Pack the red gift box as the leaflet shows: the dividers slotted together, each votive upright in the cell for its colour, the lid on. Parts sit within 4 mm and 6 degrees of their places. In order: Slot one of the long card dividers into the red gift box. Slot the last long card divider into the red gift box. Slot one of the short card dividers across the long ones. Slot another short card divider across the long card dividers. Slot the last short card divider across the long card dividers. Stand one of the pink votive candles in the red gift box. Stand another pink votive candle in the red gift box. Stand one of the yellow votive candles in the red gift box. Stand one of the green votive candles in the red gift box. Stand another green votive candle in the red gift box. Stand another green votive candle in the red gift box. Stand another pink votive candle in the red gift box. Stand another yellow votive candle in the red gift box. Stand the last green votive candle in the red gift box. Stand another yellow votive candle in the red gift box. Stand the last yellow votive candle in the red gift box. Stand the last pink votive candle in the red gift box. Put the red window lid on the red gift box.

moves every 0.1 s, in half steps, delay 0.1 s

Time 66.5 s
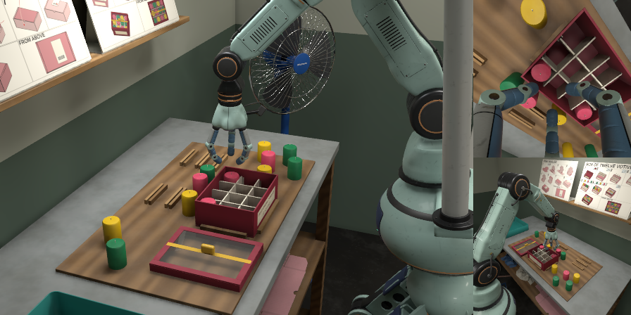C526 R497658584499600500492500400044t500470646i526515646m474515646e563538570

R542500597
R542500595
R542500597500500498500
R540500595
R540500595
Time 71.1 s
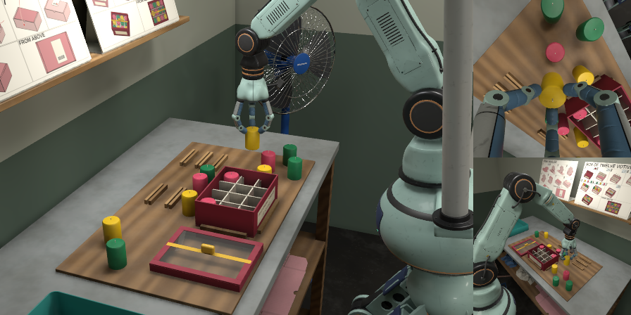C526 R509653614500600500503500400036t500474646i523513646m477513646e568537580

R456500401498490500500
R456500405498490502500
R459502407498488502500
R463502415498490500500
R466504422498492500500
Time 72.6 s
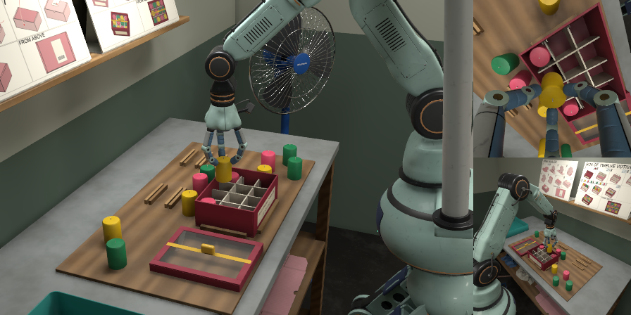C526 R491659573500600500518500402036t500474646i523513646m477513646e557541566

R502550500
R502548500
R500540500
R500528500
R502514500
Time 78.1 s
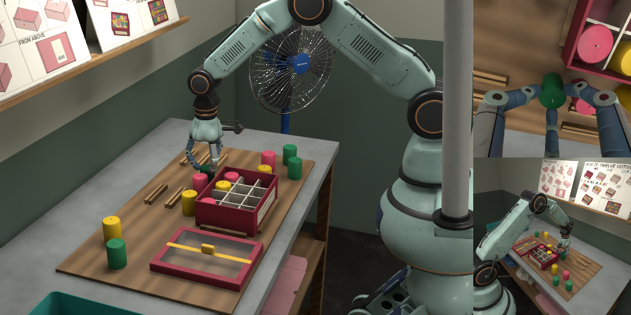C526 R479674598500600500443500418036t500475645i523513646m477513646e545557578

R500426498t500511496
R503418488500490500500
R507424467500474500500
R512448447500460500500
R514476429498450498500
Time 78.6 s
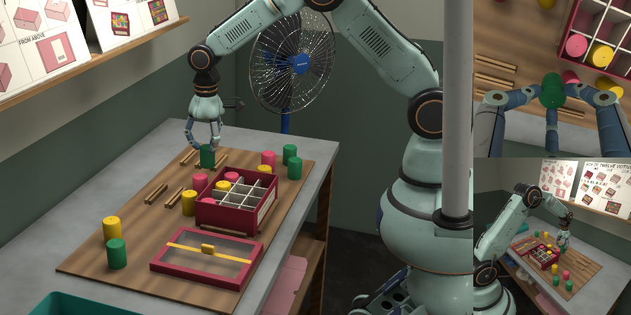C526 R480655594499600501454500411036t500475646i523513646m477513646e553547573

R516494419498448498500
R517498414500450500500
R520502416500450500500
R518502418498450500500
R515504431498460500500
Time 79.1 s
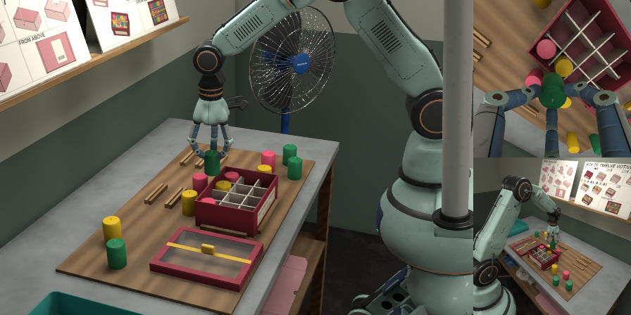C526 R485654572500600500500500400036t500475646i523513646m477513646e557542564

R510504447500474500500
R507502467500486498500
R503500486
hold
R500500500498500500500
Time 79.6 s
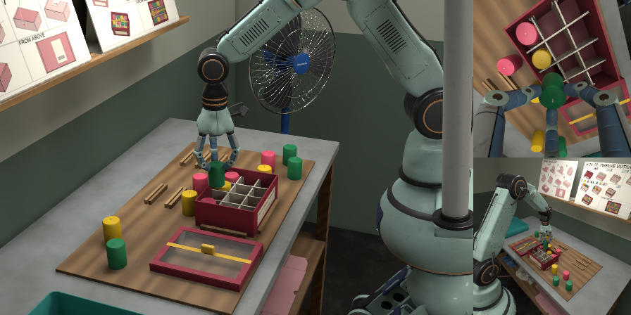C526 R487654561500600500518500402036t500475646i523513646m477513646e557541561

hold
hold
R500514500
R500528500
R500540500
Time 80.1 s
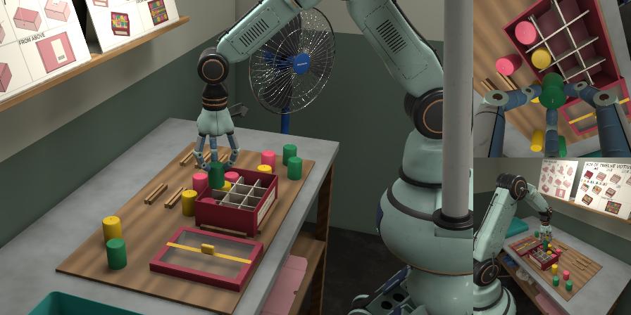C526 R487656561500600500518500402036t500475646i523513646m477513646e556542561

R500546500
R500550500
R502546500
R502538500
R502528500
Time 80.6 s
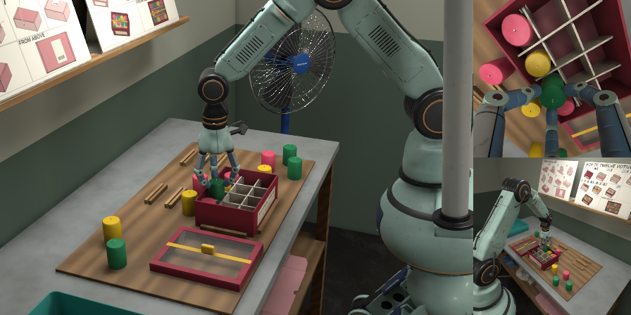C526 R487669561500600500518500402036t500475646i523513646m477513646e550547561

R502514500
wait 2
R500500500t500508497i488493495m512494495
Rt500503499i496498499m504498499
Rt500499500i501501500m499500500
Rt500498500i502501500m498501500
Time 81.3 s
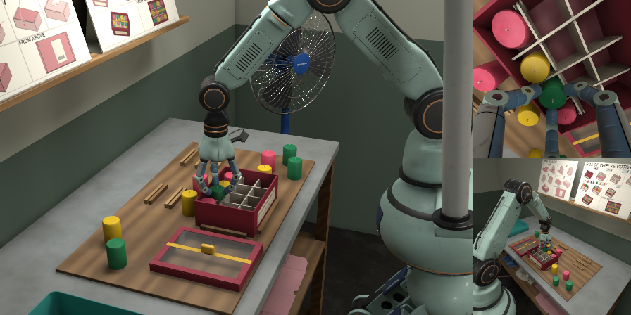C526 R487672561500600500518500402038t500474646i524513646m476513646e549548562

hold
hold
R500496500
R500480502t500498500i501501500m499501500
R507462508
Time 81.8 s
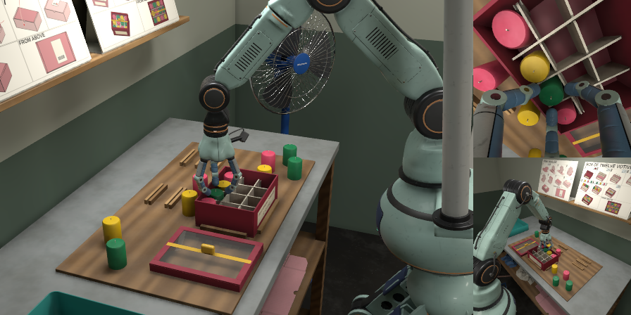C526 R487671561500600500518500402041t500472646i525514646m475514646e550548561

R532464530t500498501
R562476553
R578488570
R582496574
R582500574
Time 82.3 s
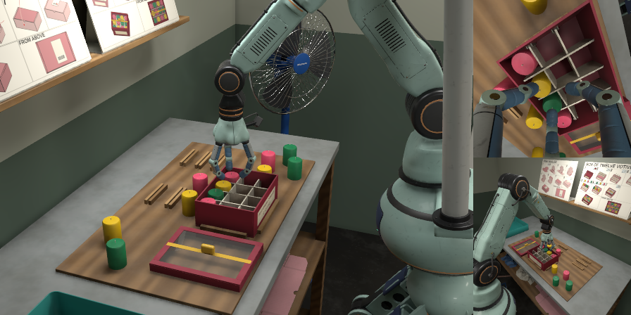C526 R500664574499600499518499402044t500470647i526515646m474515646e562538567

R584500574
R584500574
R584500574
R582502574
R580502574
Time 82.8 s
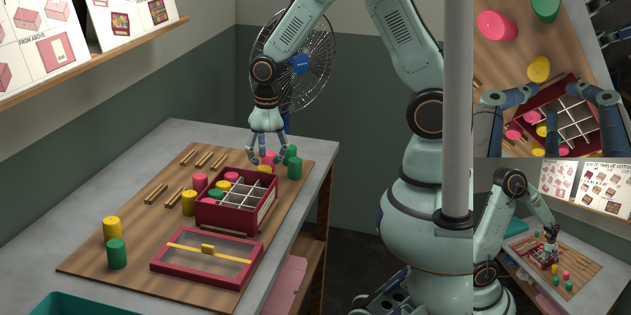C526 R523664594499600499518499402044t500470647i526515646m474515646e573533574

R576508568
R567512561
R552516548
R537514533
R519508517
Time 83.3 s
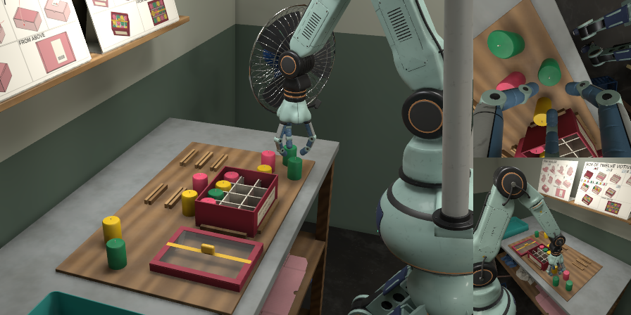C526 R540667610500600499518499402044t500470647i526515646m474515646e578532579

hold
hold
hold
R496516504t500495500i504503500m496503500
R495530508
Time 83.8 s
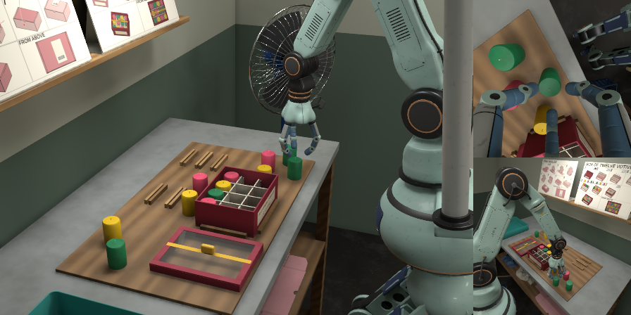C526 R542668612500600500518500402044t500470647i526515646m474515646e577533581

R496536506
R498532502
R500518500
R500506500
hold
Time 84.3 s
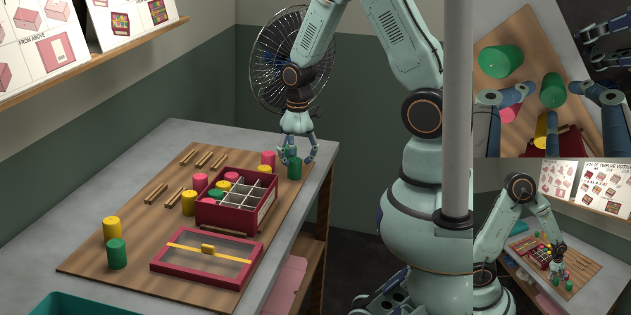C526 R541675613500600500518500402054t500465647i530518646m470518646e572536584

hold
Rt500505500i496498500m503498500
hold
Rt500505500i496498500
Rt500505500i496497500m503498500
Rt500505500i496497500m503498500
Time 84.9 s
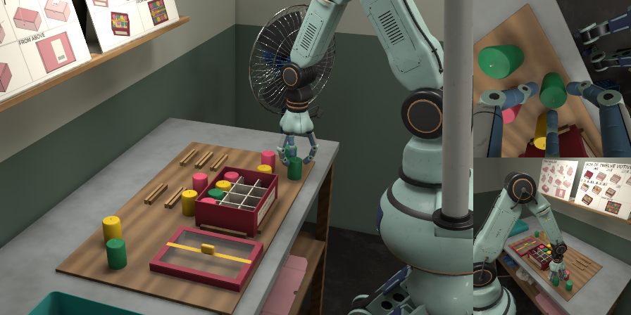C526 R541675613500600500518500402045t500470647i526516646m473516646e572536584

Rt500505500m503498500
Rt500505500i499499500m503498500
Rt500501500m500500501
Rt500505498i493496497m506497498
Rt500510496i486492495m512493495
R500498500t500514494i482490492m517490492
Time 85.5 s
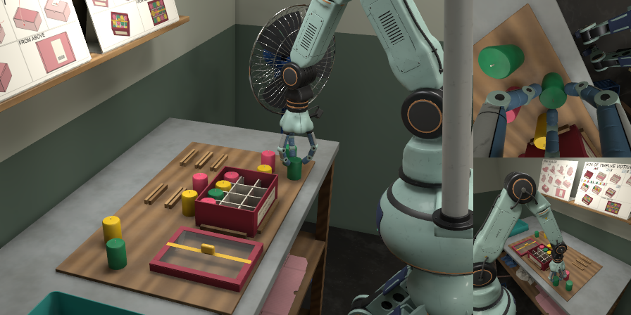C526 R541675613500600500518500402038t500475647i524514646m475514646e572536584

R500480500m516491493
R500460498i484490493
R493436492500496500500t500508497i489493496m510495496
R483420483500488500500t500509497i488493495m511494496
R465426469500480500500t500510496i486492494m513493495
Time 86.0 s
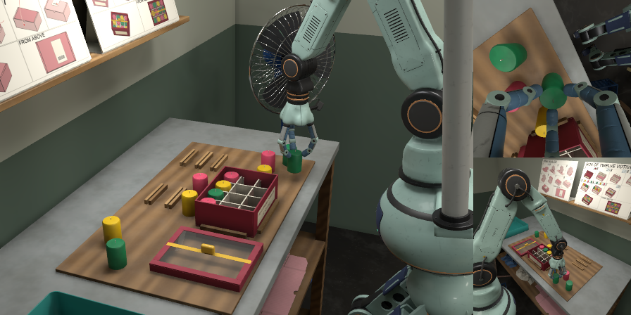C526 R540665612500600500520500402037t500476646i523514646m476514646e580530577

R448442454500472500500t500512495i484491493m515492494
R433464441500468500500i484490493
R427484434498468500500
R424496432498468500500
R427502434498470500500
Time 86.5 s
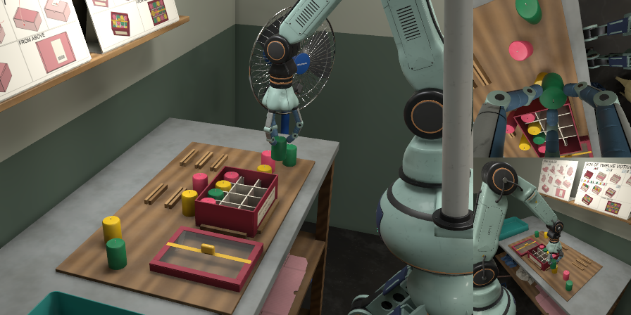C526 R526653599500600501543501410036t500476646i523514646m476514646e581529571

R431504439498472500500
R437504445498474502500
R453504458498482502500
R467504468498490500500
R483502483
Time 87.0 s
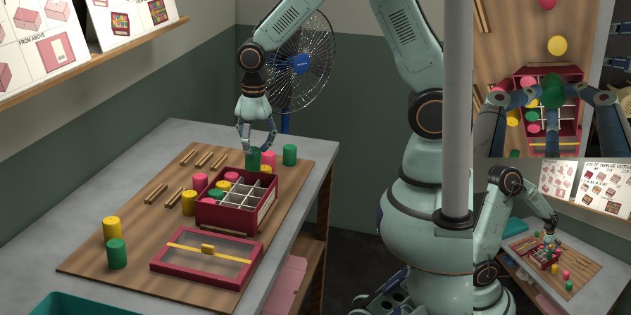C526 R508654582500600500564500423036t500476646i523513646m476514646e570533567

hold
R500500502500500502500
R500500502
hold
R500502500
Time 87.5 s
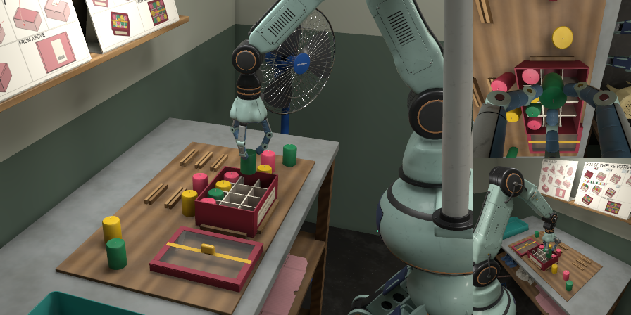C526 R507654581500600500565500424036t500476646i523513646m476514646e570533567

R498512502
R498526504500500498500
R498538504
R498546502
R500548498
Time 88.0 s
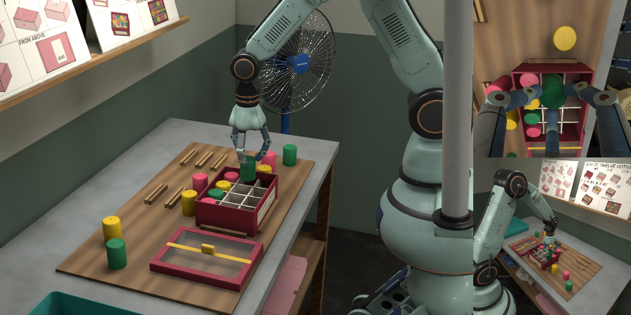C526 R506662582501600500565499424036t500476646i523513646m477514646e565537569

R500546498i483491492m515491493
R500538498
R500528498
R502514498
R502504500
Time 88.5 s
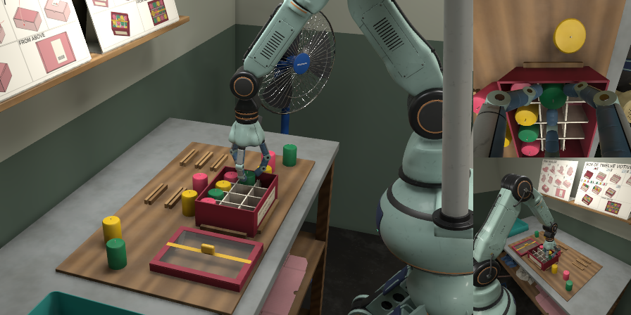C526 R506671581501600500565499424036t500476646i523514646m476514646e559541570

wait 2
Rt500509497i488493495m512494496
Rt500503499i496497499m504498499
Rt500499500i501501500m499500500
R498500500t500497500i503502500m497501500
hold
